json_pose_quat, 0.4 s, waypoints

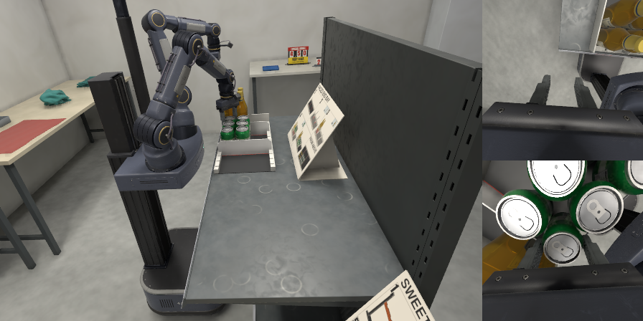R 298 203 99, 0 0 -100, -71 -71 0, 65. L 228 472 275, 0 0 -100, 1 -100 0, 40. Base. Camera 442 -1154 652, -6 86 -50, 100 3 -7
{"right": {"position": [0.298, 0.203, 0.099], "rotation": [0.001, -0.924, 0.382, -0.001], "gripper": 0.065}, "left": {"position": [0.228, 0.472, 0.275], "rotation": [0.001, 1.000, 0.004, 0.000], "gripper": 0.040}, "base": [0.000, 0.000, 0.000]}

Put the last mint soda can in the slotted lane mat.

{"right": {"position": [0.298, 0.202, 0.096], "rotation": [-0.003, -0.924, 0.382, 0.001], "gripper": 0.080}, "left": {"position": [0.228, 0.473, 0.275]}}
